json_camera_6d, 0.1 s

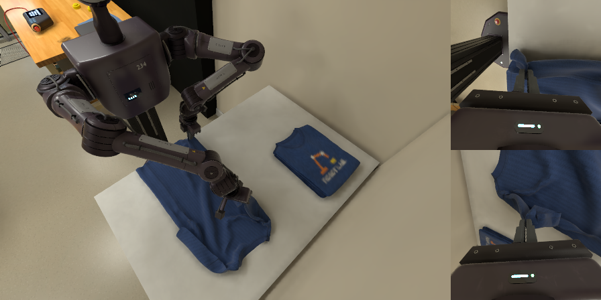R 64 190 815, 34 43 83, -89 -13 44, 2. L -179 -71 1075, -13 54 83, 66 68 -33, 6. Base. Camera 942, 0 -54 -84
{"right": {"position": [0.064, 0.190, 0.815], "rotation": [-0.298, 0.892, -0.339, -0.890, -0.132, 0.436], "gripper": 0.002}, "left": {"position": [-0.179, -0.071, 1.075], "rotation": [0.742, -0.506, 0.440, 0.658, 0.675, -0.334], "gripper": 0.006}, "base": [0.000, 0.000, 0.000]}

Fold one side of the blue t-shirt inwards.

{"right": {"position": [0.073, 0.192, 0.796], "rotation": [-0.243, 0.887, -0.392, -0.897, -0.052, 0.438], "gripper": 0.000}, "left": {"position": [-0.185, -0.067, 1.066], "rotation": [0.739, -0.494, 0.458, 0.655, 0.684, -0.320], "gripper": 0.001}, "base": [0.000, 0.000, 0.000]}
